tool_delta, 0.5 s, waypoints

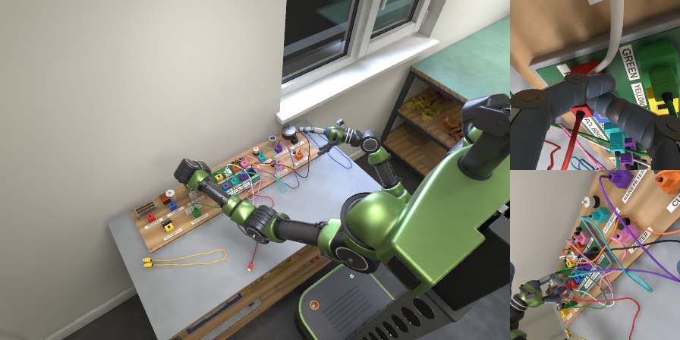R 219 968 891, -69 63 36, 64 76 -11, 126, tips 0 -75 146, 12 74 146, -12 74 146. L -201 1130 771, 34 94 1, -13 3 99, 0, tips 0 1 139, 12 6 140, -12 -21 148. Base. Camera 1995, -1 79 61, 100 2 0

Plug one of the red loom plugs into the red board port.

R500500501500500500500t500500500i500500500m500500500 L503500510501498499500t500475482i500514490m500539481 B500500500
